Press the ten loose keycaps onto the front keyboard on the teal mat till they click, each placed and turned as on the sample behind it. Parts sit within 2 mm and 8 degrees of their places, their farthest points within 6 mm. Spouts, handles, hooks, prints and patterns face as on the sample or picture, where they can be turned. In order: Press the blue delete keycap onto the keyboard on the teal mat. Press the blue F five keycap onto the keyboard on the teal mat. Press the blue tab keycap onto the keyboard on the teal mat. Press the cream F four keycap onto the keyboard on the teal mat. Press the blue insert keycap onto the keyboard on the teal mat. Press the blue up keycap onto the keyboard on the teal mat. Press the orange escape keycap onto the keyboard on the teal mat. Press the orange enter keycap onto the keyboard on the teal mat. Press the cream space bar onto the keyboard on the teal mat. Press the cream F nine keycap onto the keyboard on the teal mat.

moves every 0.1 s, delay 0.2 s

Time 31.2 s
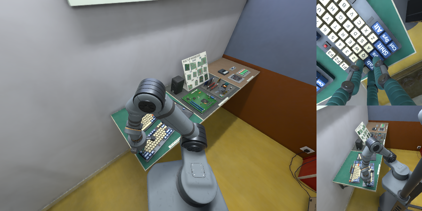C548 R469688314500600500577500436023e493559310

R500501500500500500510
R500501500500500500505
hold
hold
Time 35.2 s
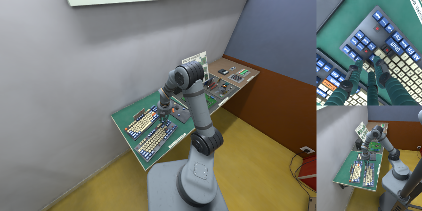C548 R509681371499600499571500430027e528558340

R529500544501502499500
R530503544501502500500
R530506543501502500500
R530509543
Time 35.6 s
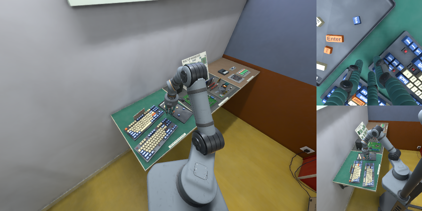C548 R522681390500600499569500428027e536564349

R528512543501502499500
R526513540
R523513534
R517511525502501500500
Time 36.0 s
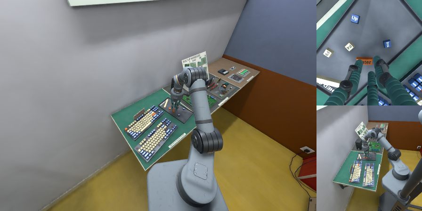C548 R535686409500600499567499426027e543575360

R509507516
R503503508
hold
hold
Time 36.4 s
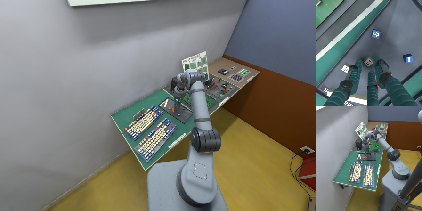C549 R542690418499600500567500425027e546585367

hold
R500504500500501500500
R499507500
R499508500
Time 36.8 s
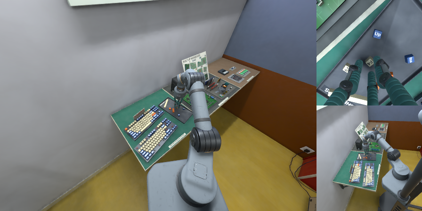C548 R542690419500600500567500425027e546585367

R499507500
R500505500
hold
hold
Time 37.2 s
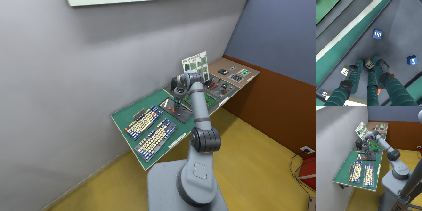C548 R542693419500600500566500425027e546587368

R500499500500500500487
R500500500
hold
hold
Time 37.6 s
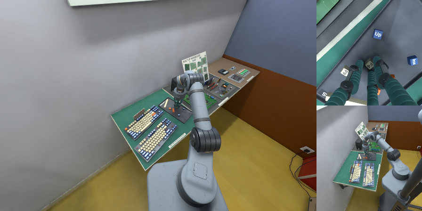C548 R542693419500600500566500425022e546587368

hold
hold
R500494500
R499488499
R497483496500502500500
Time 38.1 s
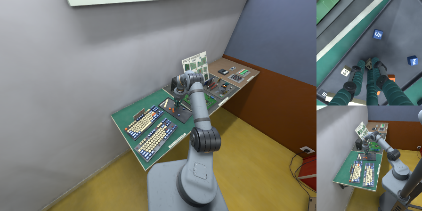C548 R542693419500600500566500425018e546587368

R493481491500505500500
R486483483499509500500
R480487475499513500500
R474490469500516500500
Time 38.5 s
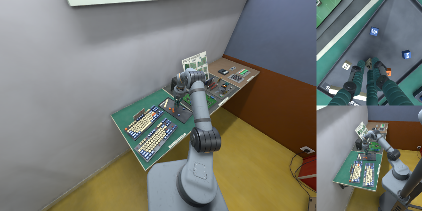C549 R540687417500600501563501423018e545581365

R471492465500518500500
R470495463499518500500
R470499463499519500500
R470501464499519500500
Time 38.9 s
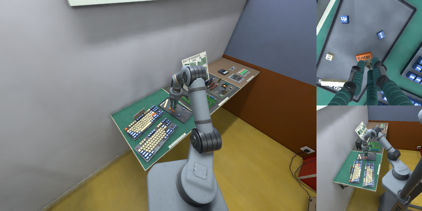C548 R530682404500600501544501410018e540570357

R470500464499519501500
R470500464499519501500
R470500464499519501500e484492483
R470500465499519500500
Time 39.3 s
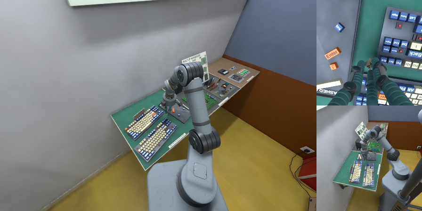C549 R516681388500600501516501401018e531563349

R471500464499519500500
R470501464499519501500
R470500465499519501500
R471500464499520500500
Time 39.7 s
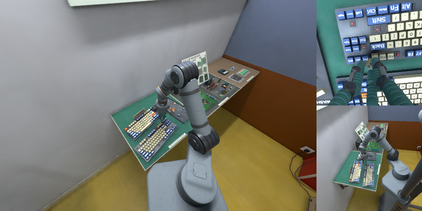C548 R503681372500600501488501401018e523559341

R470501464500520500500
R469503464500519501500
R471504465499518501500
R474506468499517500500
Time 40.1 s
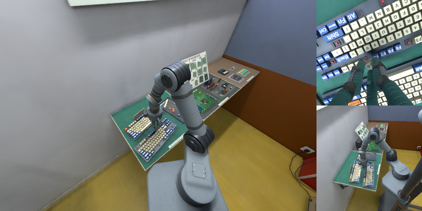C548 R490681356500600501459501409018e513556333

R477507472499516500500
R483507480499511501500
R490505488500507501500
R496502495
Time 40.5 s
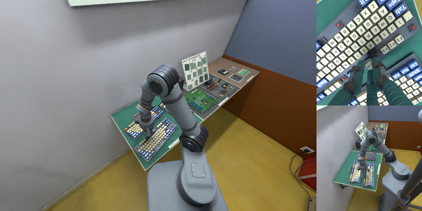C548 R479684342501600500437501422018e502557327

hold
hold
R499502501
R499505501
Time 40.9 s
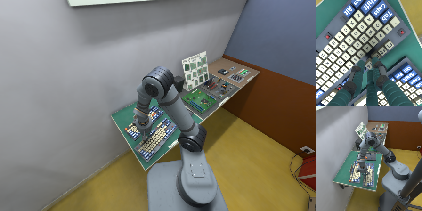C548 R476685338500600500433500426018e499557325

R499507501
R499507500
R500505500
R500503500
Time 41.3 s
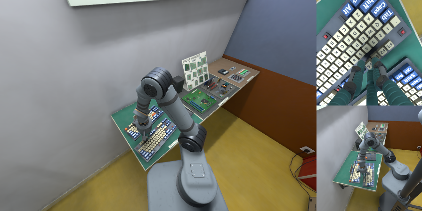C548 R476687338500600500433500426018e498559326

hold
hold
hold
R500500500500500500510
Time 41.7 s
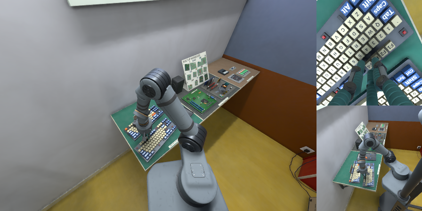C548 R475689338500600500433500426018e497560327

R500500500500500500504
hold
hold
hold
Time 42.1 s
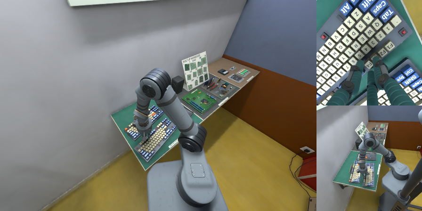C548 R475689338500600500433500426022e497560327

R500499500
R500498500
R501498500
hold
hold
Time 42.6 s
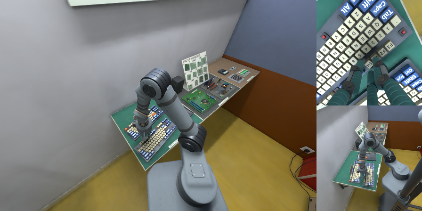C548 R475688338500600500433500426022e497559327

hold
R499500500500500500478
R498500499
hold
hold
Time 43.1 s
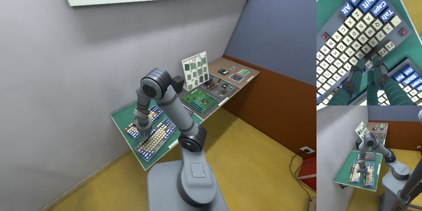C548 R475688338500600500433500426019e497559326

R500504500
R500508500
R500509500
R500510500
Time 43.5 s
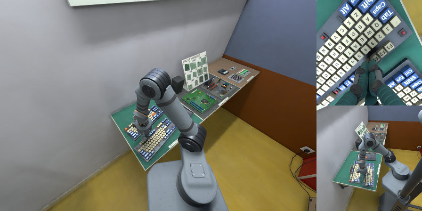C548 R475689338500600500433500426002e496560327

hold
hold
R500502500
R501495501500500499521
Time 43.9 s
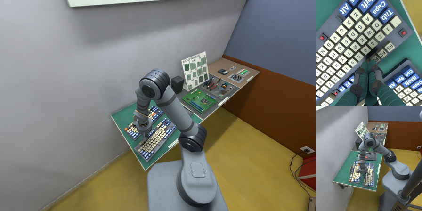C548 R475690338499600500433499426002e496560328

R504487504
R510482507500499500500
R519484514500496500500
R526488522500495499500
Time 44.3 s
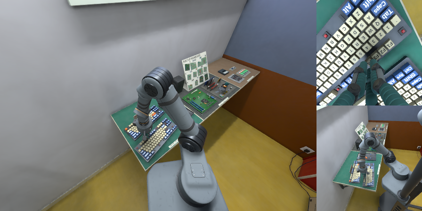C548 R477686339499600500433500426012e499558326

R532493527500494499500
R536498530500493500500
R539500531500492500500
R539500532500492500500
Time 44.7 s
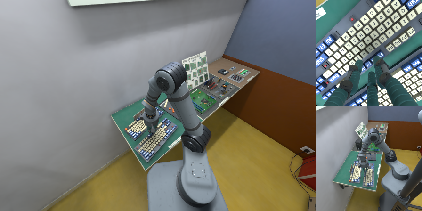C548 R488681349500600500439500421027e510555329

R538500532500493499500
R538500532501493499500
R538500532501492500500
R539501531501492500500
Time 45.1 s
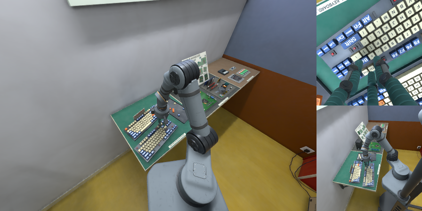C548 R505681364500600499449499414027e523556337

R539503532501493499500
R538506532500493499500
R538510532500493499500
R538512532501493500500
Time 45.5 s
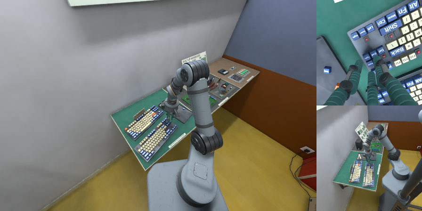C548 R522682378500600499459499409027e534559344

R535513529501493500500
R530512525501494499500
R521510518501496499500
R512507512501497500500
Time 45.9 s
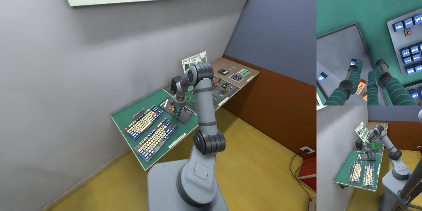C548 R538688391499600499469499405027e544566353

R506504505
hold
hold
hold
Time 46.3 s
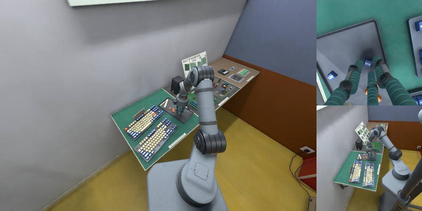C549 R543690395499600499472499404027e549571357

hold
R499503502
R499507503
R500508502
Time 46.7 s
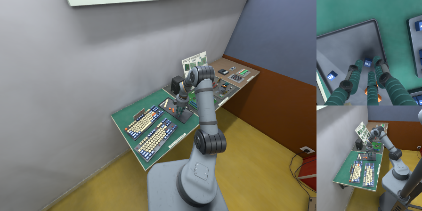C548 R543690395500600500472500404027e549571357

R500506501
R500503500
R500501500
hold
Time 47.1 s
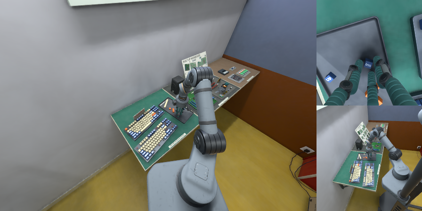C549 R543693396500600500472500404027e548573358

R500500500500500500487
hold
hold
R500501500
hold
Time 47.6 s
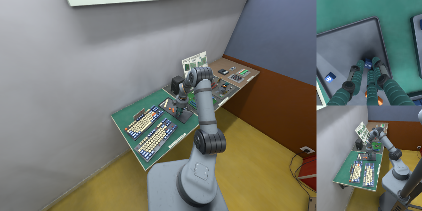C548 R543693396500600500472500404021e548573358

hold
hold
R500501500500500500506
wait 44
R500494500
R500488500500501500500
R498483498500504500500
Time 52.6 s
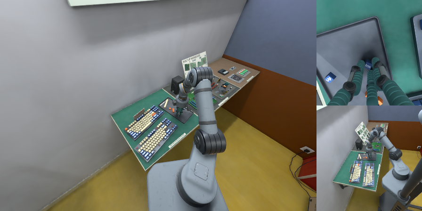C548 R543693396500600500472500404019e548573358

R496481497500508500500
R493483494500515499500
R490487491499523500500
R487490489499529500500
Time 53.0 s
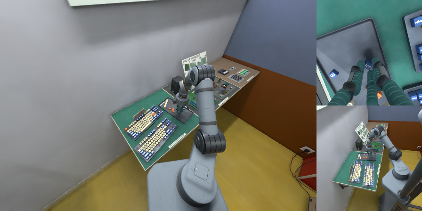C548 R542687396499600500466500406019e548568355

R485492488500532500500
R485496488500534500500
R485499487500535500500
R485500487500535500500
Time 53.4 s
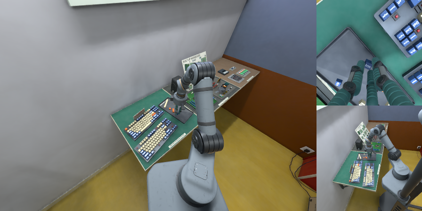C549 R537682391500600500431500428019e544563351

R485500488500534500500
R484500487500534501500
R484501487500534501500
R485500488500534500500
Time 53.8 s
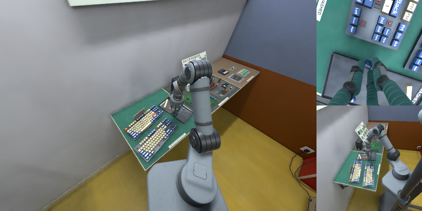C548 R530681385500600500404500472019e539560349

R485500488499535500500
R485501488500534500500
R485501487500534500500
R485502487500534500500
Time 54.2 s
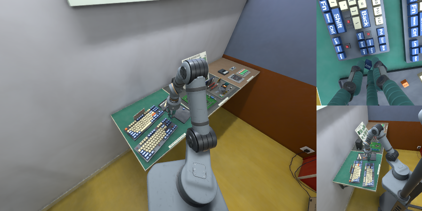C548 R523681380500600500403500524019e534558347

R485504487500534500500e490500496
R486506489500532500500e490502499
R489507491500527501500
R491507493500520501500
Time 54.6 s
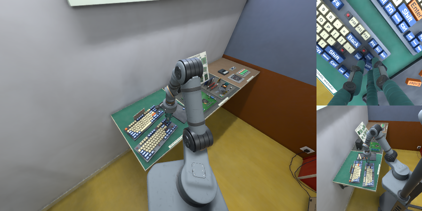C548 R517682374501600500427500569019e528557345

R494505495500512500500
R497502498500506500500
hold
hold
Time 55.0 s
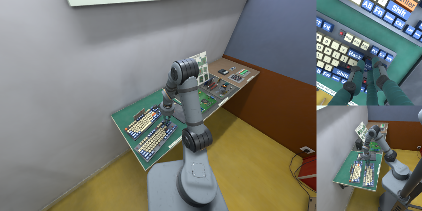C549 R513685371500600500452500588019e524558345

R501503501500499500500
R501505502
R500506502500499500500
R500506501
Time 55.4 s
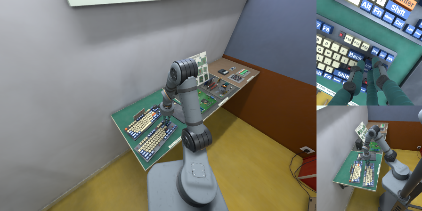C548 R513686371500600500453500588019e524559346

R500505500
R500503500
R500502500
hold
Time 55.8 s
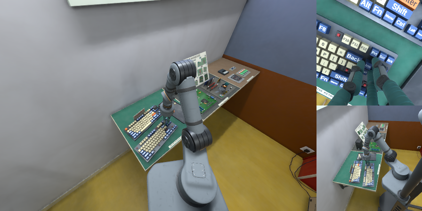C548 R513688371500600500453500588019e523560348

hold
R500500500500500500510
R500500500500500500505
hold
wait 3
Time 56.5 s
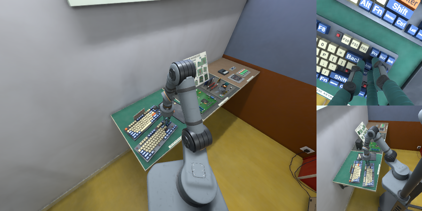C548 R513689371500600500453500588019e523560348

R500500500
R500498500
R500497500
hold
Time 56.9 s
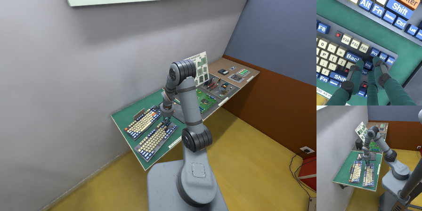C548 R513689371500600500453500588024e523560348

hold
hold
R499500499500500500476
hold
R499500499
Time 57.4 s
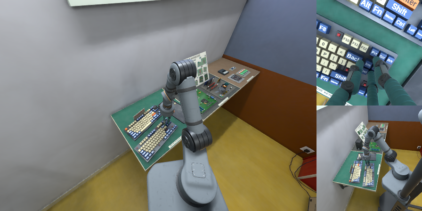C548 R513688371500600500453500588024e524560347

R500501499
R500504500
R500508500
R500509500
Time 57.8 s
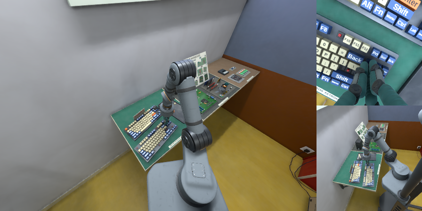C548 R513688371500600500453500588002e523560347

R500510500
hold
R500511500
hold
